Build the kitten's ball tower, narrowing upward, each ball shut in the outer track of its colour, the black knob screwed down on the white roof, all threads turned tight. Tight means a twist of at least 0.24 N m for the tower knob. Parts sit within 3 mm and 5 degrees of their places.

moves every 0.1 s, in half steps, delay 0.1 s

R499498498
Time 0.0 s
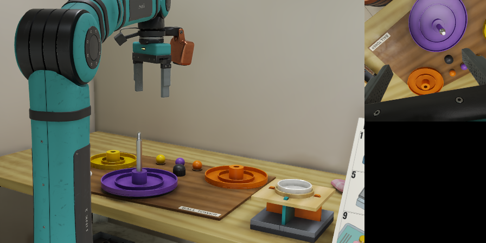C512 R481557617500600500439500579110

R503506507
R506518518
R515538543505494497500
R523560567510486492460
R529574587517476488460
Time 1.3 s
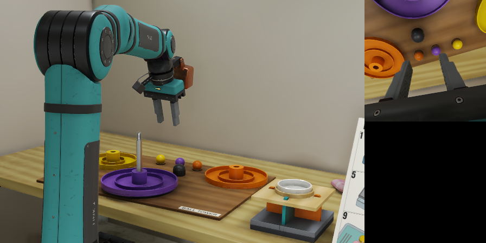C512 R492586653514594530413497550044

R529594593527468482500
R523588575520476486500
R516574553
R511550531507492496500
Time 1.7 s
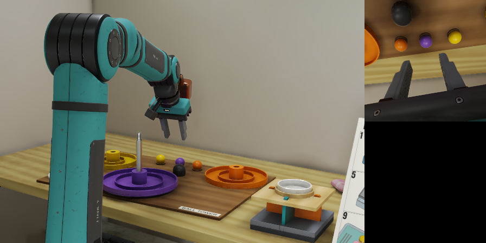C512 R497601667516588544406500534044

R505528514
hold
hold
hold
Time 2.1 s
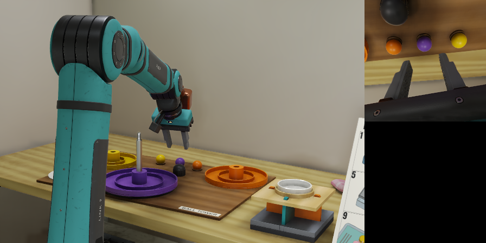C512 R498606670516587546405500532044

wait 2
R500496498
R501494496
hold
R499494496
hold
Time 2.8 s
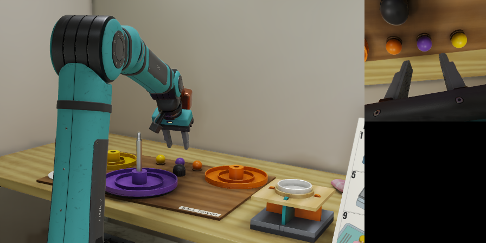C512 R498606670516587546405500532044

hold
R501510502
R502526509
R505544515
R506556520
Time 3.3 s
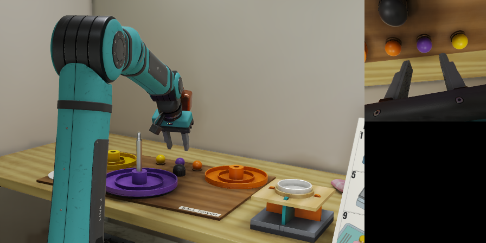C512 R498609671516587546405500532044

R506556520
R506552518
R505540514
R504530509
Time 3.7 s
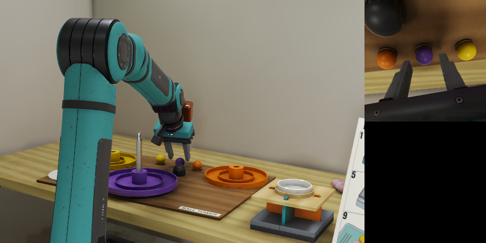C512 R499617674516587546405500532044

R503518505
hold
R500500500
hold
